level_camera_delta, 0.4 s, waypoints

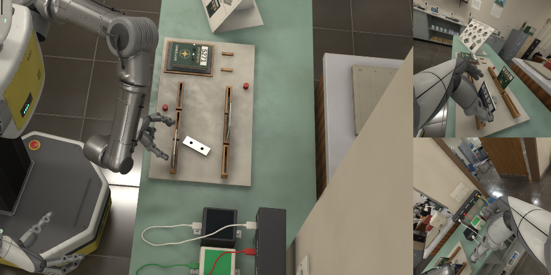R -234 1426 466, 69 37 63, 57 26 -78, 104, tips 9 -10 133, 25 112 135, 7 113 135, -11 113 131. L 0 1653 848, 80 59 -5, -6 0 -100, 95, tips 10 5 133, 26 -107 136, 7 -107 135, -11 -44 71. Base. Camera 1799, 6 89 46, 100 -7 0

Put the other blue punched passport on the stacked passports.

R500500499 L522529497500500499501t500500500m500500500r500500499 B500500500
